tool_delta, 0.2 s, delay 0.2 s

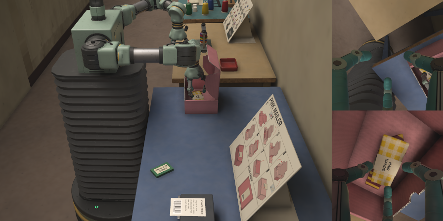R 121 921 1605, 10 99 0, -99 10 3, 62, tips 0 -40 147, 33 21 147, -33 19 146. L 38 810 1837, 0 100 0, 100 0 -5, 69, tips 0 43 144, 37 -21 144, -37 -21 144. Base. Camera 980, -2 54 84, 100 4 0

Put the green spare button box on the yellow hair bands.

R503502458500500500534t500482500i517508500m483509500 L500500500500500500499t500499499i501500501m500499500 B500500500
